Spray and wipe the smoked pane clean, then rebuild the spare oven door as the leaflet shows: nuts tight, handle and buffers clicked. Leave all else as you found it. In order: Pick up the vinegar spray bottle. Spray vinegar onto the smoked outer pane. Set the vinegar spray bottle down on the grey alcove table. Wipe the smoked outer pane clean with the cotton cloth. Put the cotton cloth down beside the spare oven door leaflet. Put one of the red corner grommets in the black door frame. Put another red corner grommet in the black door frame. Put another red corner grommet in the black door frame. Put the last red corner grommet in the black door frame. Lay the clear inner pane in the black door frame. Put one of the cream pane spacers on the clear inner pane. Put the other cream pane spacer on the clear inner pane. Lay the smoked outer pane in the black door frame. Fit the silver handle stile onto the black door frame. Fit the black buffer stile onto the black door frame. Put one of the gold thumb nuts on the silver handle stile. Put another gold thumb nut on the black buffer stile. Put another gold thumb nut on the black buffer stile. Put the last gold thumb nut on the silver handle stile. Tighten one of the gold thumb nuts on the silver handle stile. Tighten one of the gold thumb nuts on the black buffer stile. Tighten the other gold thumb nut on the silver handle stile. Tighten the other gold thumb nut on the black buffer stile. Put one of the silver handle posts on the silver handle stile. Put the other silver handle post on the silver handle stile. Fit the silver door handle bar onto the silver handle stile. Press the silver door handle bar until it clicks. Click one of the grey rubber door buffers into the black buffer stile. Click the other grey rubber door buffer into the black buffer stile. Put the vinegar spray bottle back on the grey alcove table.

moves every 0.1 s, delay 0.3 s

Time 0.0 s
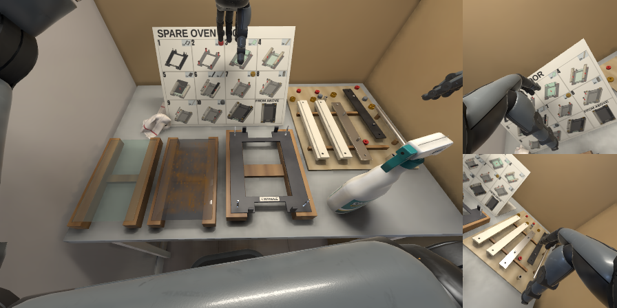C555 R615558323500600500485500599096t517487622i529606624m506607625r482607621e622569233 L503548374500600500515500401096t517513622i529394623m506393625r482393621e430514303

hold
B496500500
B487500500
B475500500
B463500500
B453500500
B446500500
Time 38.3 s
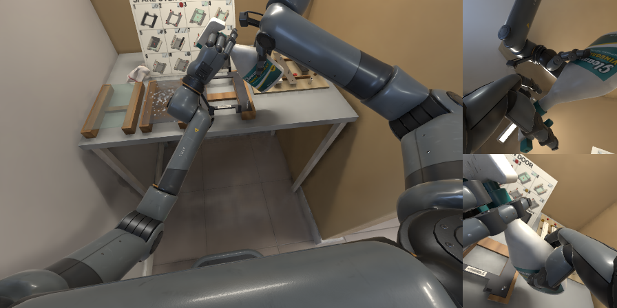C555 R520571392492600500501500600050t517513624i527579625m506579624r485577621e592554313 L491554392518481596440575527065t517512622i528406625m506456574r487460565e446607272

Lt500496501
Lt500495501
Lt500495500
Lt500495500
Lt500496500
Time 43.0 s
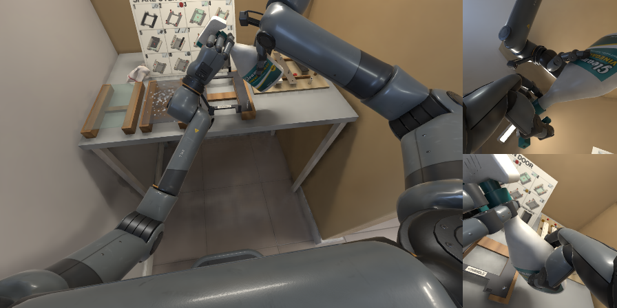C555 R520571392492600500501500600050t516513624i526579625m506579625r485578621e592554313 L491554392518480596440575527039t517496623i526424625m506456567r487460559e446607272

Li501487500m500500505r500500504
Lt500504500i501496500r500500503
Lt500500501i500502500
Lt500498500i500503500
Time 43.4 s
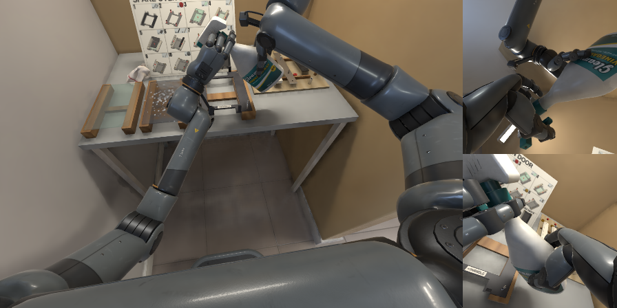C555 R520571392492600500501500600050t517513624i526579625m506579625r485578621e592554313 L491553392518480596440575527054t517503623i528408624m506457572r487460564e446607272

Lt500497500
hold
hold
L500499499m500500501
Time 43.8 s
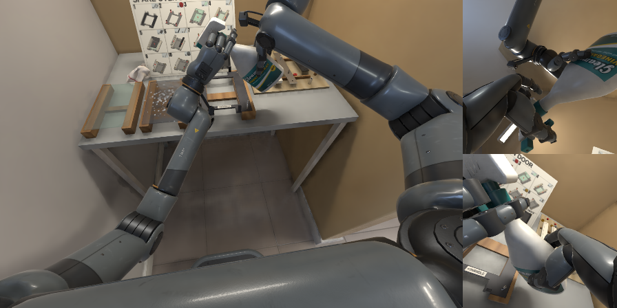C555 R520571392492600500501500600050t517513624i526579625m506579625r485578621e592554313 L491554392518480596440575527054t517503623i528408625m506457574r487460566e446607272

hold
Rt506539489i499479496r499495500
L499503494
L497510486t499499500
Rt504539489i499478496r499495499 L494520474
L491529463t500498500
L490530462t500498500
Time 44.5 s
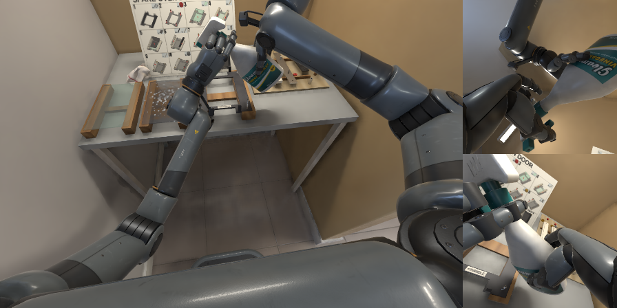C555 R520571392492600500501500600050t519513624i527580625m506579625r485577621e592554313 L491556389518480596440575527053t517502623i528408625m506457575r487460566e445609269

L493523469
L496514481
L498506492
hold
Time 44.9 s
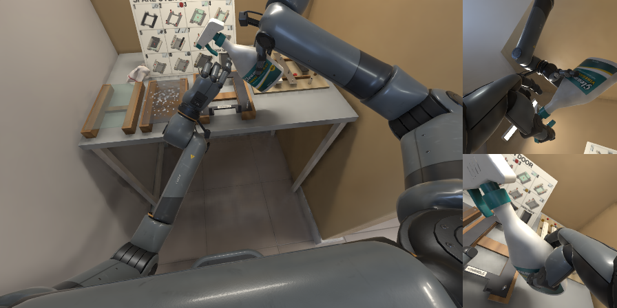C555 R520571392492600500501500600050t519513624i527580625m506579625r485577621e592554313 L487568375518480596439575526051t517500623i528408625m506457575r487460566e444615253

hold
hold
R512498498503505504500t502539489i499478495r499496500 L495497497494499499500
R526500498506511507500 L490495496487497498500
R542503497509517511500 L484493495479494497500
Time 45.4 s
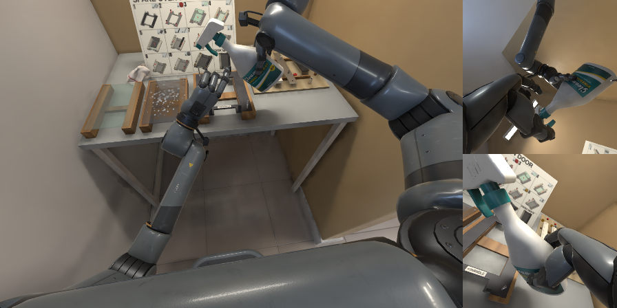C555 R520571392492600500501500600050t519513624i527580625m506579625r485577621e592554313 L487569373518480596440575527051t517500623i528408625m506457575r487460566e443616251

R553504497512522514500e539508462 L479492494473492496500
R557505497513525515500e538504458 L476491494470491495500
R556505496513525515500 L474491494469491495500e449484515
R555506496513525514500 L473492495469491495500
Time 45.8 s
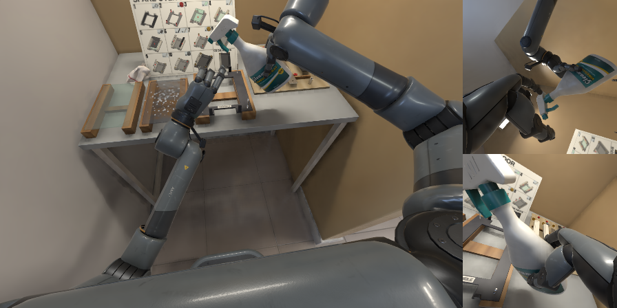C555 R533573392481597513521491597050t517513624i526579625m506579625r485577621e605557301 L481568372511504599442581504051t517500623i528408625m506457575r487460566e435616247

R556506497513525514500 L474493496469491496500
R556506497513525515500 L475495496468491496500
R555507497513525515500 L474498497468491496500
R555507497513525515500 L474501497468491496500
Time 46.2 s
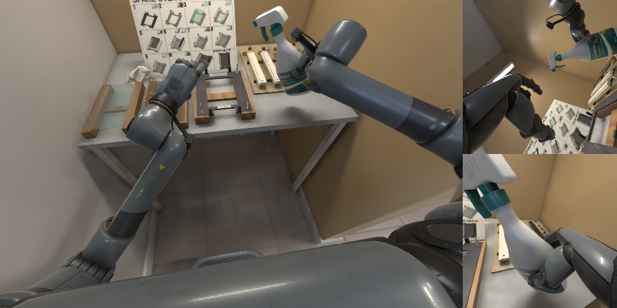C555 R558577393471586541559482579050t516513624i526579625m506579625r485578621e617560283 L470566370502548588451577459051t516500623i528408625m506457575r487460566e415608257

R554508498513525515500e502520478 L473502497468491497500
R551510498513525514500e498522484 L473502498469491497500
R546513498511522513500t506539489i499479496r499494499e495523489 L474503498470491496500
R531519499508515509500e494521493 L478503498473492496500
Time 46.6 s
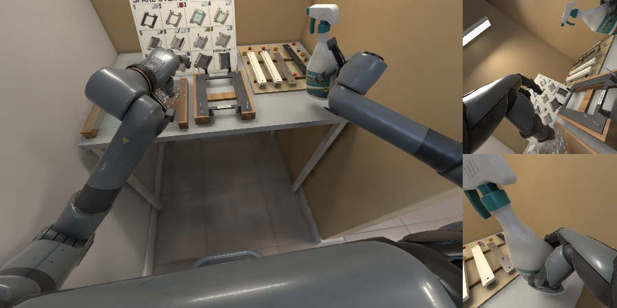C555 R582580393473569567587487548049t516513624i526579625m506579625r485578621e620567271 L458567368497583556463551422051t516500623i528408625m506457575r487460566e409597271

R516523499505509504500e494517496 L482502498479494497500
R505521499e495512498 L487501499485496498500
R500515499e496507499 L490501499490497499500
R499510498500500501500 L493500499493498500500
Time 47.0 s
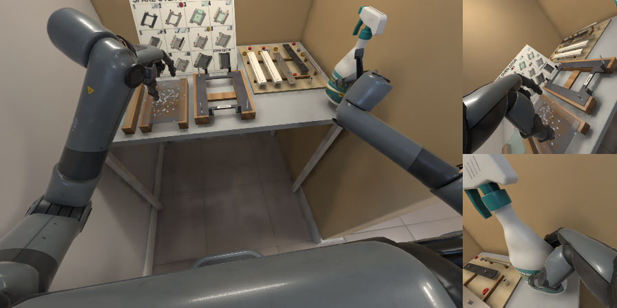C555 R600587393483555582598497522050t516513624i526579625m506579625r485578621e618575267 L448569366498599517475516404051t516500623i528408625m506457575r487460566e409588282

R500507498i499479496r499495499 L495500499495498500500
R499503498500500500500t506539489i499479496r499495499
Ri499479496r499495499 L499500499499500500500
Ri499478495r499495500
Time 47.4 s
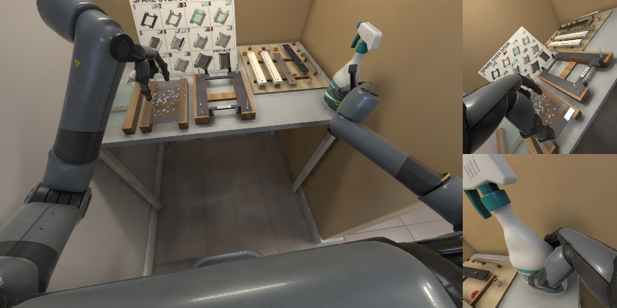C555 R601595393485554583598498519050t517513624i526579625m506579625r485578621e617578266 L445571366499600502479501402051t516500623i528408625m506457575r487460566e410585285

Ri499478495r499495500
Ri499478495r499495500
Rt503538489i499478496r499495499
Ri499478496r499494499 L499500501
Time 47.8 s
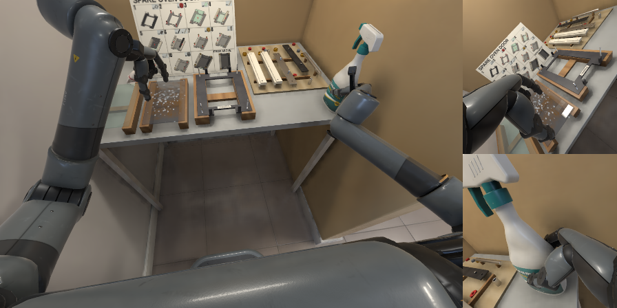C555 R601595393485554583598498519050t518513624i527580625m506579625r485577621e617578266 L445571365500600500480500402051t516500623i528408625m506457575r487460566e410585285

L499501501
Ri499478496r499495499
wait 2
R500498499
hold
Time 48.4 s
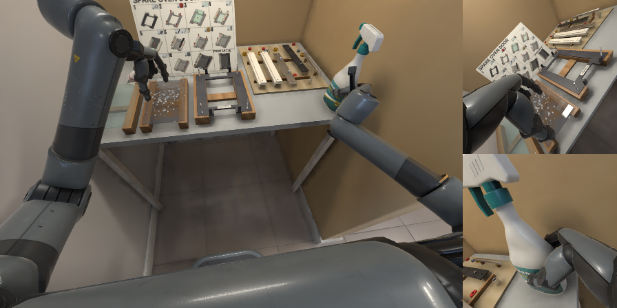C555 R601595393485554583598498519050t518514624i527580625m506579625r485577621e617578266 L444571366500600500480500402051t516500623i528408625m506457575r487460566e410585285

hold
hold
R500498499
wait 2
Rt502538489i499478496r499495499
R500499500t501528494i500484497m500491498r499496500
Rt500508500i500495500m500497500r500499500
Rt501500500i500501500m500501500r500501500
R499500499t501499500i500502500r500501500 L500500500
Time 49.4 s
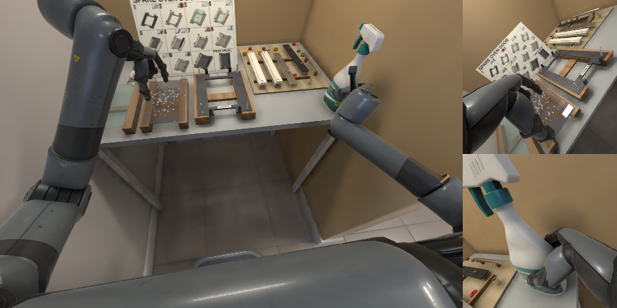C555 R601595393485554583598498519050t518513624i527580625m506579625r485577621e617578266 L444571366500600500480500402051t516500623i528408625m506457575r487460566e410585285

R499500499t501499500i500502500m500502500r500502500
Rt500498500i500502500m500502500r500503500
Rt500493499i501506500m500506500r499506500
Rt499490500i501511500m500511500r499511500
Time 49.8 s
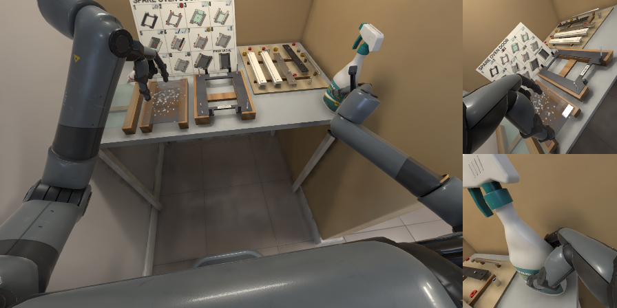C555 R601595393485554583598498519054t518511624i527582625m506581625r485579621e617578266 L444571366500600500480500402051t516500623i528408625m506457575r487460566e410585285

Rt499488500i501515500m500515500r499515500
Rt499491500r499512500
Ri500504500m500505500
Ri500499500
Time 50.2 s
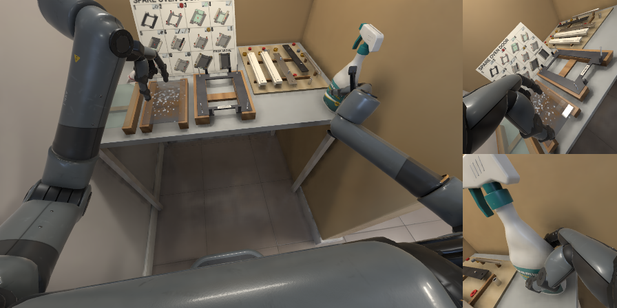C555 R601595393485554583598498519071t518503624i528591625m506590625r484587621e617578266 L444571366500600500480500402051t516500623i528408625m506457575r487460566e410585285

hold
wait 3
R500499498
R501495490
R503488480
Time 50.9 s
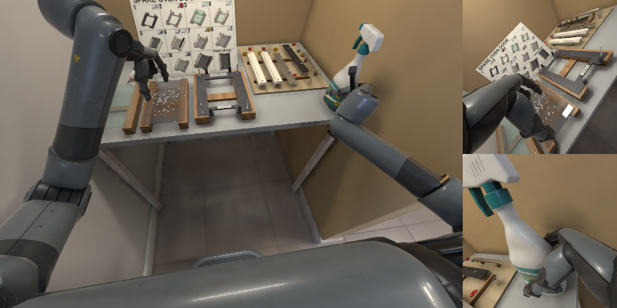C555 R601595393485554583598498519084t517496623i528597625m506597625r483597621e617578266 L444571366500600500480500402051t516500623i528408625m506457575r487460566e410585285

R503478466e513483472
R499468457
R487462458
R475460465500499499500e505489485
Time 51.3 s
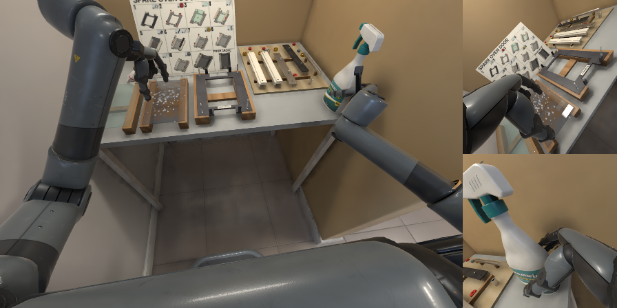C555 R602589384485554583598498519084t517496623i528597625m506597625r483597621e620575258 L444571366500600500480500402051t516500623i528408625m506457575r487460566e410585285

R465462473498495496500e505486496
R461466479496488492500e505483500
R461472485493478486500
R462479490490469481500
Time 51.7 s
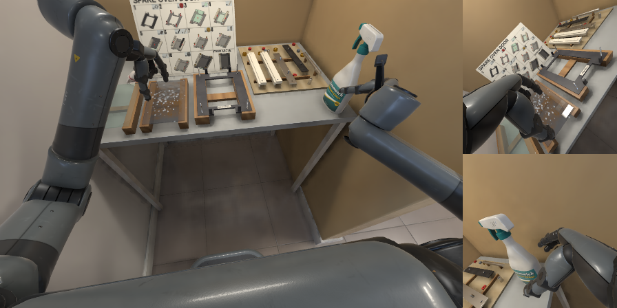C555 R592573368483555582597496523084t517496623i528597625m506597625r483597621e623569250 L444571366500600500480500402051t516500623i528408625m506457575r487460566e410585285

R464482493488463478500e507465491
R463485494488461476500e507452495
R461489494488460476500e504458504
R460494495487459476500
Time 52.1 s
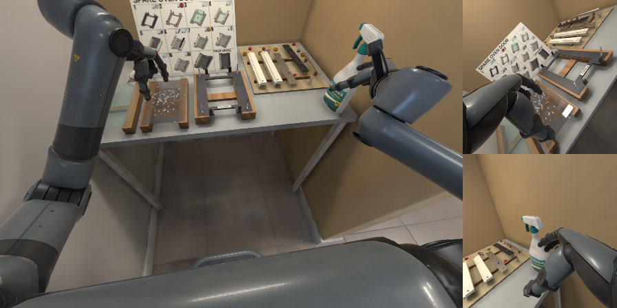C555 R576563363469572563575478562084t517496623i528597625m506597625r483597621e626558248 L444571366500600500480500402051t516500623i528408625m506457575r487460566e410585285

R461499496487459476500
R461503495488460476500
R461504495488461477500
R463504495489464478500
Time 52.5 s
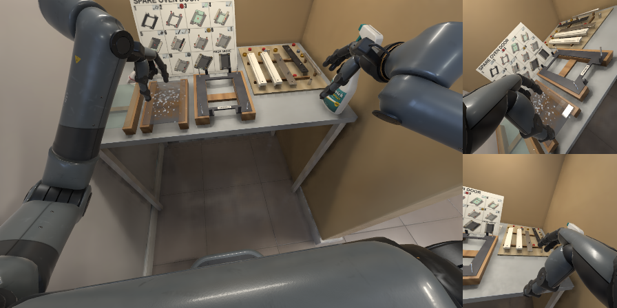C555 R558562359472592527515476596084t517496623i528597625m506597625r483597621e627540253 L444571366500600500480500402051t516500623i528408625m506457575r487460566e410585285

R471503496492472483500
R481502497494481489500
R492501499497491495500
R499500500
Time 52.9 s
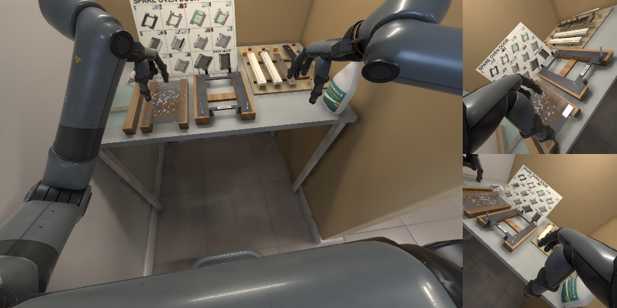C555 R544565355496600503460496591084t517496623i528597625m506597625r483597621e619517265 L445571366500600500480500402051t516500623i528408625m506457575r487460566e410585285

R501500500500500501500
hold
R500499501500500500500
hold
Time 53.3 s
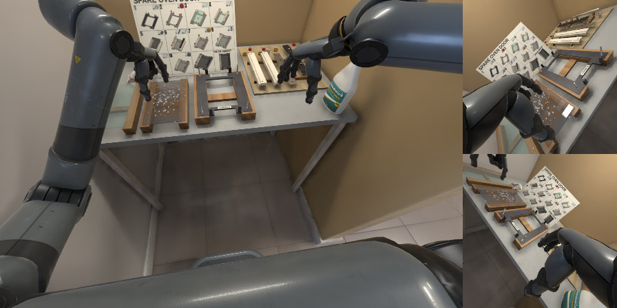C555 R542565355500600500452500588084t517496623i528597625m506597625r483597621e615512268 L444571366500600500480500402051t516500623i528408625m506457575r487460566e410585285

R500500500
hold
R500497500 L500497500
R500492500e501496500 L500492500e500494501
R500487500e501489500 L500487500e500488500
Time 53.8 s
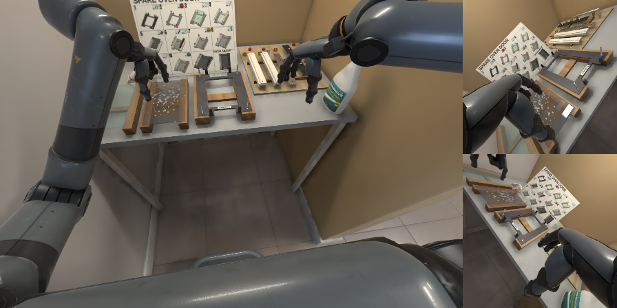C555 R542565355500600500452500588084t517496623i528597625m506597625r483597621e615512268 L444571366500600500480500402051t516500623i528408625m506457575r487460566e410585285

R500483499e500483500 L500483500e500483499
R500478499e500480500 L500479499e500480500
R500475500e500479500 L500475499e500477502
R500476500e500479500 L500475500e500478502
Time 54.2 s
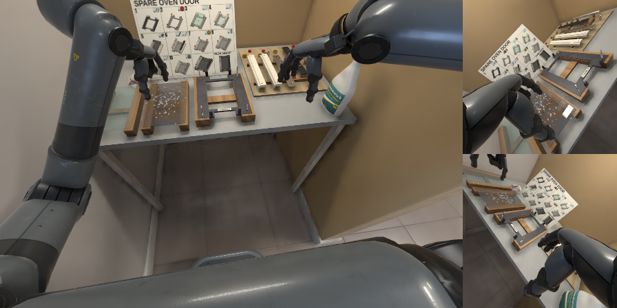C555 R542564355500600500452500588084t517496623i528597625m506597625r483597621e616512268 L444570366500600500480500402051t516500623i528408625m506457575r487460566e410585285

R500480500e500480500 L500479500e500480500
R500480500e500480500 L500480500e500481499
R500480500e500479500 L500480500e500480500
R500480500e500480500 L500479500e500480500
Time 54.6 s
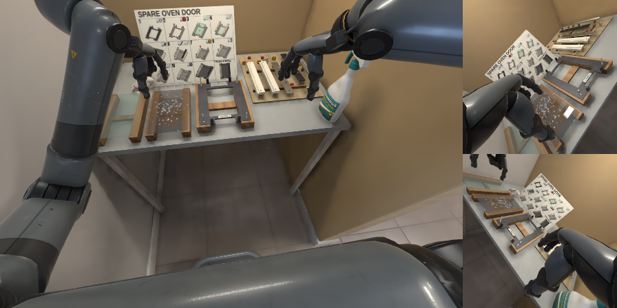C555 R542563355500600500452500588084t517496623i528597625m506597625r483597621e616512268 L444569366500600500480500402051t516500623i528408625m506457575r487460566e410584286

R500480500e500480500 L500480500e500480499
R500479500e500479500 L500480500e500480499
R500479499e500479500 L500479500e500479500
R500479499e500479500 L500478500e500479500
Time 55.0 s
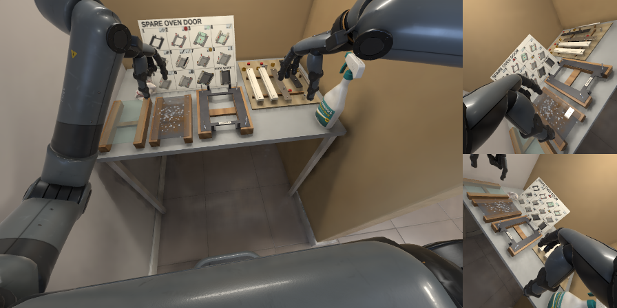C555 R542563355500600500452500588084t517496623i528597625m506597625r483597621e616512268 L444569366500600500480500402051t516500623i528408625m506457575r487460566e410584286

R500478500e500479500 L500478500e500479500
R500478500e500479500 L500479500e500479500
R500479500e500479500 L500479500e499479500
R500481500e500480500 L500481500e499481499
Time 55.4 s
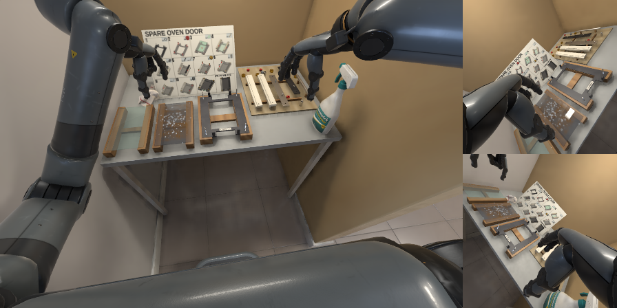C555 R542563355500600500452500588084t517496623i528597625m506597625r483597621e616512268 L444569366500600500480500402051t516500623i528408625m506457575r487460566e410584286

R500482500e500480500 L500481500e500482499
R500480500e500480500 L500480500e500481499
R499479500e500480500 L500480500e500480499
R500480500e500479500 L500480499e500480499
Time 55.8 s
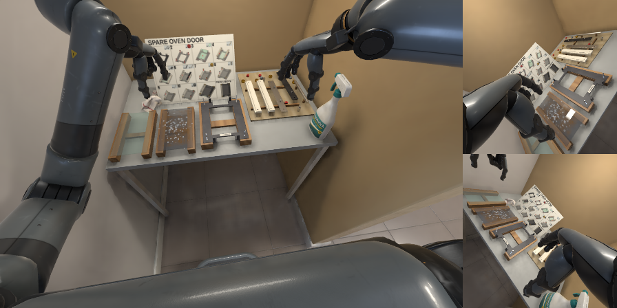C555 R542563355500600500452500588084t517496623i528597625m506597625r483597621e616512267 L444569366500600500480500402051t516500623i528408625m506457575r487460566e410584286

R500479500e500479500 L500479499e500480500
R500480499e500480500 L500479500e500480500
R500484499e500480500 L500483500e499482498
R500488500e500483501 L500489500e499486497
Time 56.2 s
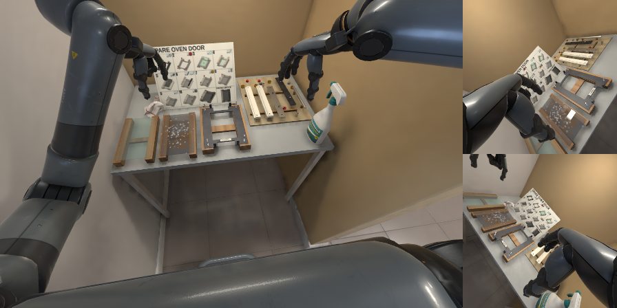C555 R542563355500600500452500588084t517496623i528597625m506597625r483597621e616512268 L444569366500600500480500402051t516500623i528408625m506457575r487460566e410584286

R500493500e500490501 L500494500e500492498
R500498500
hold
hold
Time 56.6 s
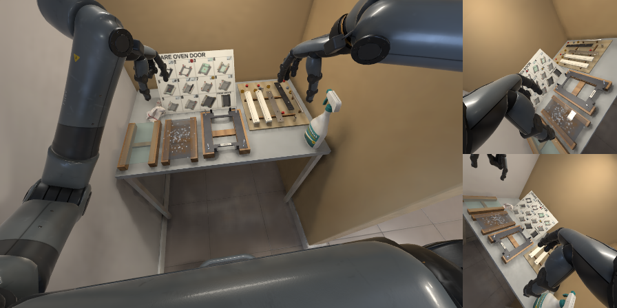C555 R542565355500600500452500588084t517496623i528597625m506597625r483597621e616512268 L444571366500600500480500402051t516500623i528408625m506457575r487460566e410585285

hold
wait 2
R504500501
R510500502501501500500
R517501502501502499500
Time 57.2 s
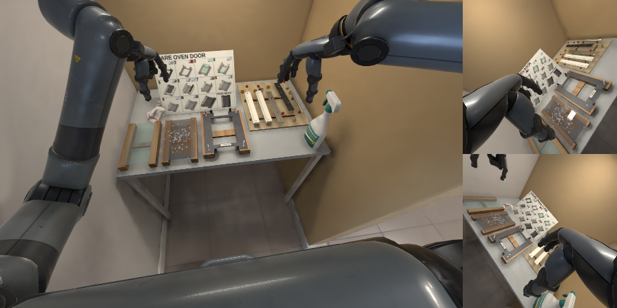C555 R542565355500600500452500588084t517496623i528597625m506597625r483597621e616513268 L445571366500600500480500402051t516500623i528408625m506457575r487460566e410585285

R523503502502503499500
R528506503502503499500
R531509503502503498500
R533512502502504498500e513534489
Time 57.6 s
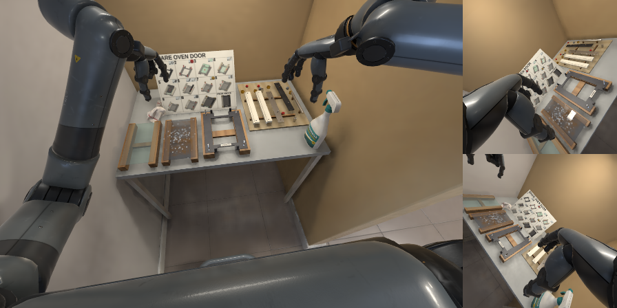C555 R547565356501600501454499589084t517496623i528597625m506597625r483597621e619518265 L445571366500600500480500402051t516500623i528408625m506457575r487460566e410585285

R533517500501504499500e512544491
R530521499500503499500e510548491
R526525499500503499500e506550493
R519528499500503499500e501554496
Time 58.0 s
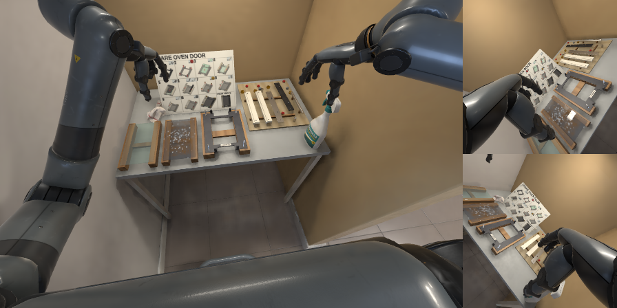C555 R561570357503600504459497591084t517496623i528597625m506597625r483597621e625533260 L445571366500600500480500402051t516500623i528408625m506457575r487460566e410585285

R510530498499502500500e496557498 L499500500
R501531498498501500500e490557503
R493531499498500500500e485554506
R484529500498498500500e480552509
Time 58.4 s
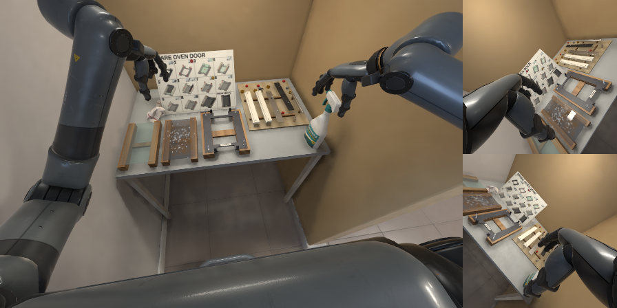C555 R571581357503600504463498593084t517496623i528597625m506597625r483597621e625557258 L444571366500600500480500402051t516500623i528408625m506457575r487460566e410585285

R477525500499497501500e476549511
R472520499499497501500e472545513
R468516499499497501500e470539514
R466512499499496501500e470533514
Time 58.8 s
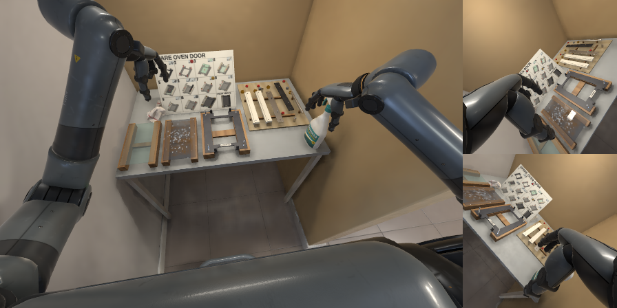C555 R566595356502600501461500592084t517496623i528597625m506597625r483597621e617581262 L444571366500600500480500402051t516500623i528408625m506457575r487460566e410585285

R468508498499496500500e472527513
R471505498500496500500e474522512
R475502499e478517509
R480500498500498501500e483511507
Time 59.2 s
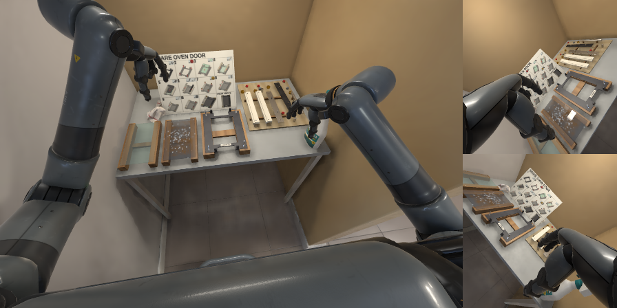C555 R553601356500600500456501590084t517496623i528597625m506597625r483597621e604595268 L444571366500600500480500402051t516500623i528408625m506457575r487460566e410585285

R487500498500498501500e489507504
R494500499e495504502
hold
hold
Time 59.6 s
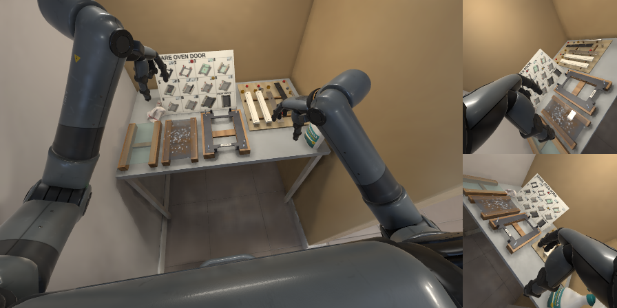C555 R542602355500600500453500588084t517496623i528597625m506597625r483597621e596601271 L444571366500600500480500402051t516500623i528408625m506457575r487460566e410585285

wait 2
R501500500
R501501501
R501501501
hold
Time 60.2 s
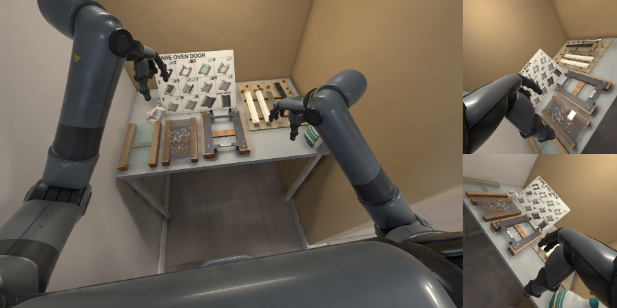C555 R542602355500600500452500588084t517496623i528597625m506597625r483597621e596601271 L444571366500600500480500402051t516500623i528408625m506457575r487460566e410585285

hold
hold
B505500500
B515500500
B526500501
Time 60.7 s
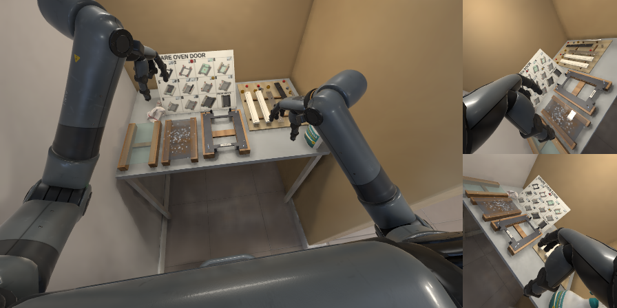C555 R542602355500600500452500588084t517496623i528597625m506597625r483597621e596601271 L444571366500600500480500402051t516500623i528408625m506457575r487460566e410585285

B537500502
B546500502
B554500502
B559500501
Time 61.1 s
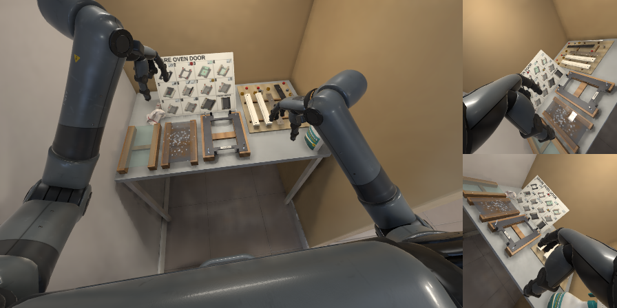C554 R542602356500600501452499588084t517496623i528597625m506597625r483597621e595601275 L444570366500600501480500402051t516500623i528408625m506457575r487460566e410585289

B563500501
B564500501
B564500501
B560500500
